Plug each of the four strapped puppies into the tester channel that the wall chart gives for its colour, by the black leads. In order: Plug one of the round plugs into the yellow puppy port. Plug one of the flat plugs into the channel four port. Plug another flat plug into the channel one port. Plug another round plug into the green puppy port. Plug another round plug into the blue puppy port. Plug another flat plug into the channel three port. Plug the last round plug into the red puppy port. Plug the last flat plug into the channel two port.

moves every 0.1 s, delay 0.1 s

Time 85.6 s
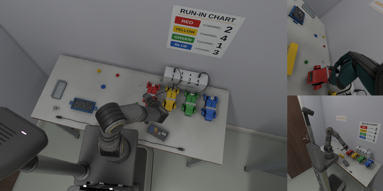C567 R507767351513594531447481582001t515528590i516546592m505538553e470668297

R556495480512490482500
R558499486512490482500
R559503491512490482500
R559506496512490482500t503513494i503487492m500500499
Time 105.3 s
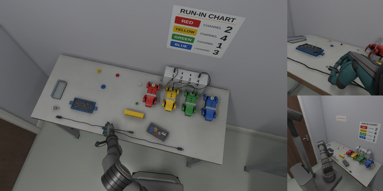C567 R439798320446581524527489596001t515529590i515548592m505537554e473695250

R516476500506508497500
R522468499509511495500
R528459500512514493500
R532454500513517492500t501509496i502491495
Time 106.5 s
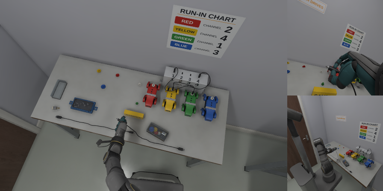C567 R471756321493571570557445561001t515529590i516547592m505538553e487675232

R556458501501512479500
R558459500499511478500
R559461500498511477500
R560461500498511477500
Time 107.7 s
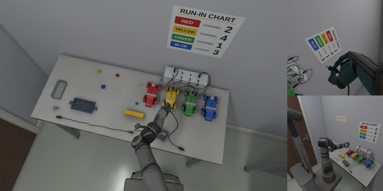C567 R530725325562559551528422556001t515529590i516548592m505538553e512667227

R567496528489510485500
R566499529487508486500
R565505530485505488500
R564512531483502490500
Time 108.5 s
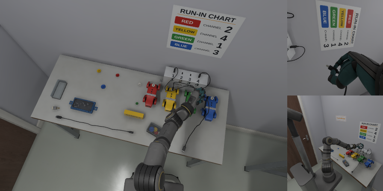C567 R573730344581553525515440578001t516529590i515547592m505538553e501677249

R554534531477493497500
R548535528478492498500
R539535523481492498500
R530535519484491498500
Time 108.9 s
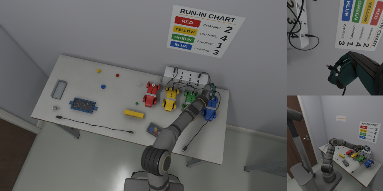C567 R591741353582555517506462592001t516529590i515547592m505538553e508686264

R520535514487490497500
R513536511489489497500
R508537508491489497500
R506536507491489497500
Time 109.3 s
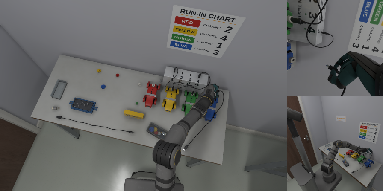C567 R598754358582554518494478597001t516529590i515547592m505538553e520693271

R506536506491489497500
R506535506491489497500t502514492
R506533505492490497500i503487492
R505530505493491497500t501511494i502489494
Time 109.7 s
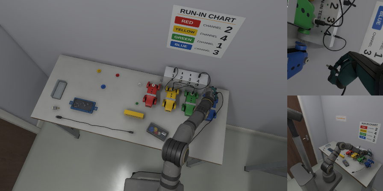C567 R600764360582553521483488598001t516529590i515547592m505538553e526697272

R504525504494493497500t501510495i502491495
R503519504495494498500t500506497i501494497
R502512502i500493496
R501506501498498500500
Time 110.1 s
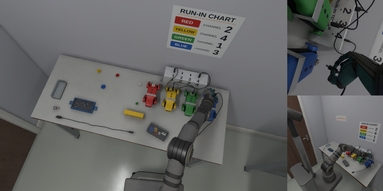C567 R601772361582552524475495597001t516529590i516548592m505538553e532701274

Rt501507497
hold
hold
hold
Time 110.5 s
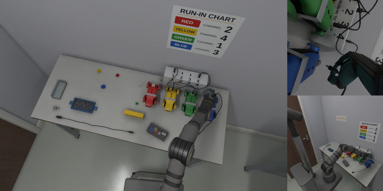C567 R601773362581553524474496596002t516529590i516547592m505538553e533702274

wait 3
R499500500
R499501500500500499500
R499502499501500496500
R499503499501500492500
R499505499502500489500
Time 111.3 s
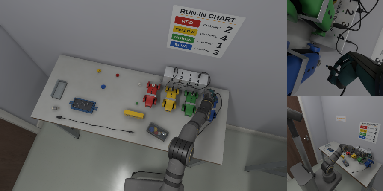C567 R601773362582552525474496596002t516529590i516547592m505538553e532702274

R499506500502500488500
R499507500502500490500
R500505500502500493500
R500504499501500496500
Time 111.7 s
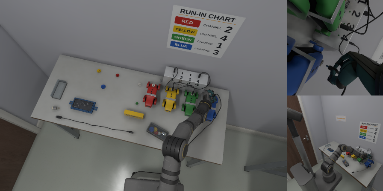C567 R601775361588540526473498596002t516529590i516547592m505538553e526707278

hold
hold
hold
R501500500
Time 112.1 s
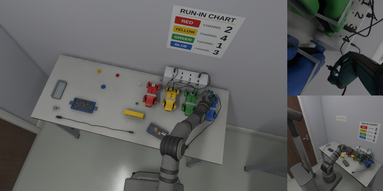C567 R601776361589538526473498596002t516529590i516547592m505538553e526708278

R501501501
R501503501
R501503500
R501504500
R501505500
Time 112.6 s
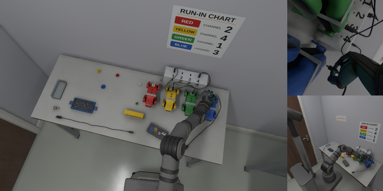C567 R601777362589538526473498596002t516529590i516547592m505538553e526709279

R500505500
R500505499
R500504499
Rt500509496i501492495
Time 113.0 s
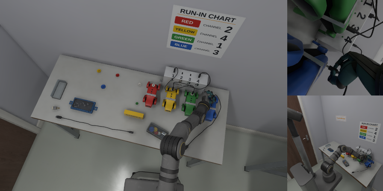C567 R601778362589537526473497596002t516529590i516548592m505538553e526710279

Rt501510495i502490494
Rt501511494i502489493
Rt502513493i503488492
Rt501512494i501489493
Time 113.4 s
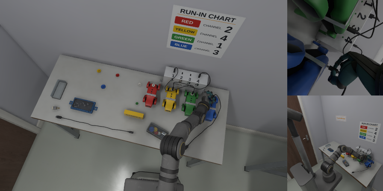C567 R601778362589537526473497596001t515529590i517548592m505538553e526710279

Rt502513493i501487492
Rt502514493i502486492
Rt503515492i502485491
Rt503515492i503486491
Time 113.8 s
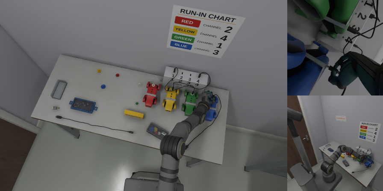C567 R601779361589538526473498596001t514529590i515547592m505538553e526710279

hold
R501501500
R501503500
R501505500
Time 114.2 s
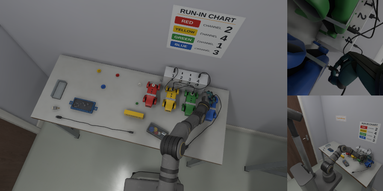C567 R601779361589538526473498596001t515529590i515547592m505538553e526710279

R501508500
R501510499
R502511499
R502511499
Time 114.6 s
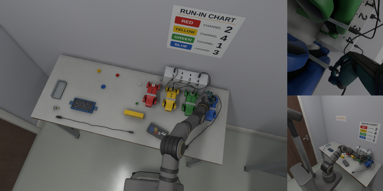C567 R601780361589537526473497596001t514529590i515547592m505538553e526711279

R501509499
R500507499
hold
R501506499
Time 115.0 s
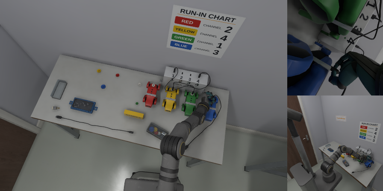C567 R601781361589537526473497596001t514529590i515547592m505538553e526712280

R501504500
R501503500
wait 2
R501501500
R501499500t503511495i502489494
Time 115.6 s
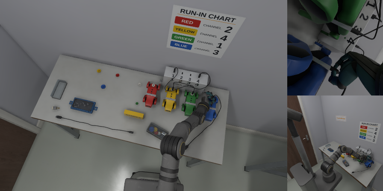C567 R601781361589538526473497596001t514529590i515547592m505538553e526712279

R501499499t501504498i501496498
Rt499500500i499500500
R501501498t499499500i499501500
Rt499498500i499502500
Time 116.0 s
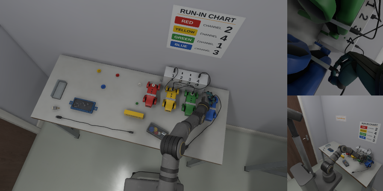C567 R601780361589538526473498596003t514528590i515549592m505538553e526711279

R502501498t500497500
R501500498i500501499
R497499498t500493501i499508499m500499503
R492496496t500498500i499505499m500499504
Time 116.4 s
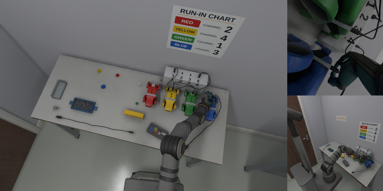C567 R601781361589538526473498596008t514525590i515553592m505538553e526711279

R484492493t500493501i499510499m500499506
R477486489t499490500i499510499m500499506
R470482482t499487501i499512500m500500505
R466478475499500502500t500498500i500499500
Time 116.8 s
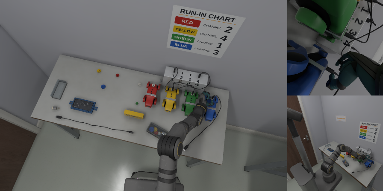C567 R595777358589538526473498596023t513515591i514564591m505536560e521705277

R466476465499499505500t501504500m500500502
R469477457498498509500
R476481450497497514500i500497500
R482486445495496519500
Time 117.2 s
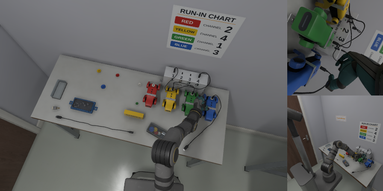C567 R584770345585545527471497596017t514518591i514560591m505536562e517690268

R487490442494495522500
R490493440493495523500
R490495439491495523500
R488498440489495522500
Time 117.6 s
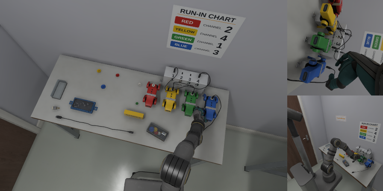C567 R579768328572563528467495594016t514519591i514560591m505536562e523678255

R487499442487495521500
R487501445485496521500
R491501453485497521500
R495502462485498521500
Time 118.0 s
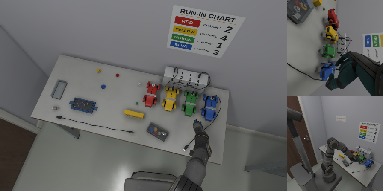C567 R574768310553582522462499593016t514519591i514560591m505536562e527670238

R499502475486499520500
R502502486486500519500
R504501495489501516500
R504500500491501512500
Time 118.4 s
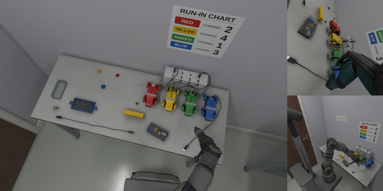C567 R572769301533594510460504592016t514519591i514560591m505536562e529669234

hold
hold
R501500501
hold
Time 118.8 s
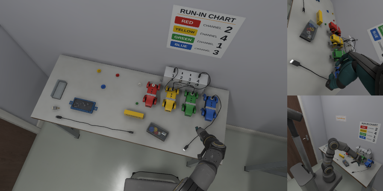C567 R572769301525597504461506592016t514519591i514560591m505536562e530670236

hold
hold
B504500500
B516501500
B532502500
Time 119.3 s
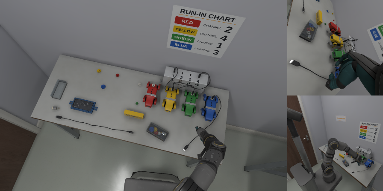C567 R573769303525597505461506592016t514519591i514560591m505536562e531670239

B546503500
B551503500
B548503500
B537502500
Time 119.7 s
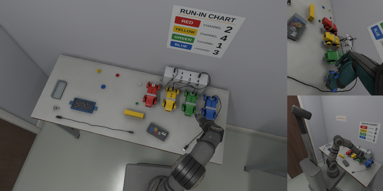C567 R574769324525597504461506592016t514519591i514560591m505536562e531670259

B521501500
hold
hold
hold
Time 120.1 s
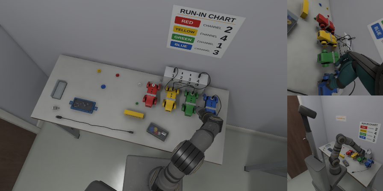C567 R574769329525597504461506592016t514519591i514560591m505536562e532670264

hold
R500501501
R500503496499500503500
R499507492497499507500
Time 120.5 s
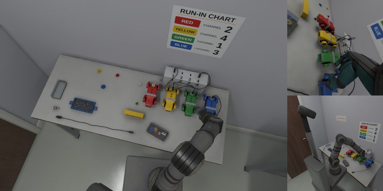C567 R574769328524597504461506592016t514519591i514560591m505536562e532670264

R499512486494499512500
R498516481492498516500
R498520477491498519500
R497522474490497521500
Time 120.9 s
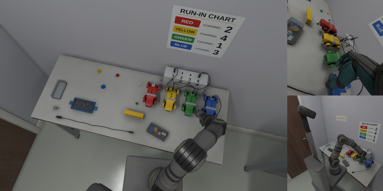C567 R572774322509600497458506591016t514519591i514560591m505536562e536673268

R498523473490497522500
R497524472489497523500
R497525472489498523500
R497525472489498523500
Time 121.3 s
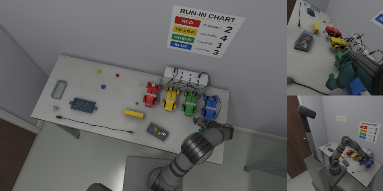C567 R571782313484598486454505588016t514519591i514560591m505536562e544679275

R497525472490498523500
R496525472490497523500
R496526473490497522500
R496527475490497520500
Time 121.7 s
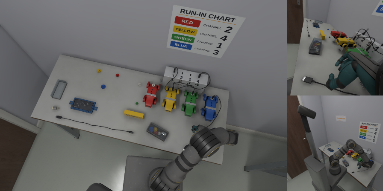C567 R568790303460588475450502587016t514519591i514560591m505536562e555690280

R497528480492498517500
R498528484494498513500
R498525490496499508500
R499520495
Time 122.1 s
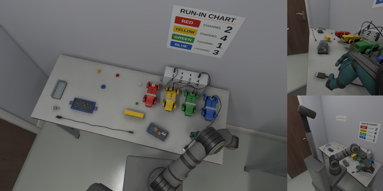C567 R567799297446578467448500585016t514519591i514560591m505536562e562702283

R499512498
hold
R500502500500500500500
hold
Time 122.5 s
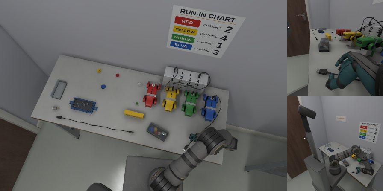C567 R567802297445577467448500585016t514519591i514560591m505536562e564704284

hold
hold
R495503498
R490507496
R484512493500499500500
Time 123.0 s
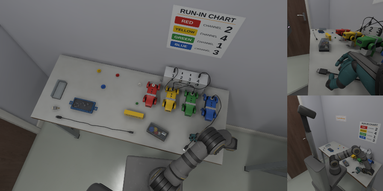C567 R566803296445577467448500585016t514519591i514560591m505536562e564704284

R481515491
R482516491
R486515493500499500500
R491512496
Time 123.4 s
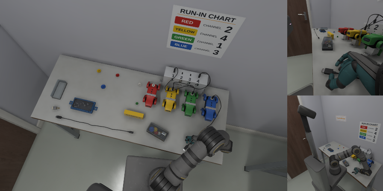C567 R561807294445577466447500585016t514519591i514560591m505536562e564706285

R495510498i500498500
R498507499t500502499i501495500
R499504500t500503499
Rt500504500i501495501
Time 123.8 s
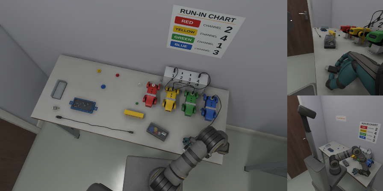C567 R559810293446577466447500585014t515520590i514557591m505536562e564707285

Ri500496500
Rt499503501i500496501
Rt499503500i500495500
Rt499503500
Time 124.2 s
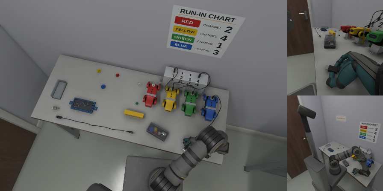C567 R559810293446577466447500585009t516523591i515552591m505536561e564707285

Rt499504500i499500500
Rt499501499i500498499
Rt499505497i501494497m500500499
R500501500t500509496i502489495m500500497
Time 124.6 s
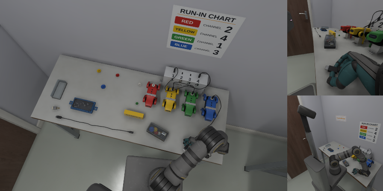C567 R559810293446577466447500585006t515525590i515551591m505536561e564707285

R500499500t500511495i502489494
R500495500t500512495i502489495m500500497e501495496
R500490500i502489495m500500497
R500481500t500508497i501492497
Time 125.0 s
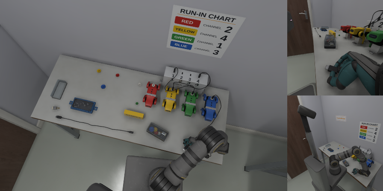C567 R559810293446577466447500585005t515525590i515550591m505536558e564707285

R500475500t500505498i501495498m500500497
R500472500
R500473500i501494497m500500498
R500481500t500507497i501493496m500501498
